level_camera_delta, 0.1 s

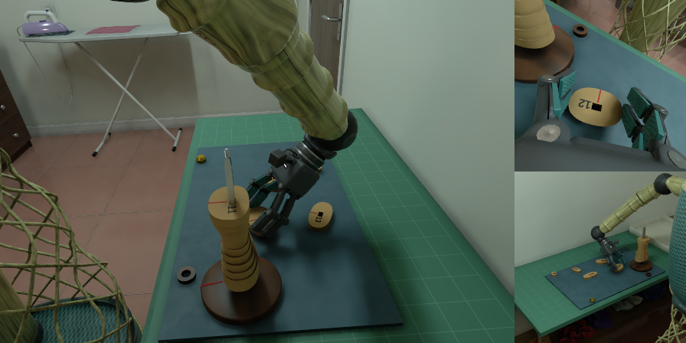R -24 449 540, -68 70 -21, -31 -1 95, 81. Camera 498, -3 54 84, 100 5 0

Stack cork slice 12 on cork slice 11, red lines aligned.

R497447499499503501495
